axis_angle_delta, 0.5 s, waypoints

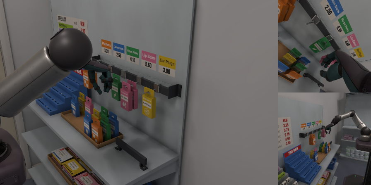R 519 88 254, 7 -27 -96, 100 1 7, 14, tips 15 32 124, 23 61 125, 6 61 126, -9 40 66, -21 39 59. Base. Camera -1 -759 642, 60 71 -37, 77 -64 1

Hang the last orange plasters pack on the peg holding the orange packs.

position: -2.5 4.1 -11.7; rotation: 0.37 0.93 0.00 2.1; gripper: 1.3; thumb: 0.0 0.0 0.0; index: 0.0 0.0 0.0; middle: 0.0 0.0 0.0; ring: 0.0 0.0 0.0; little: 0.0 0.0 0.0
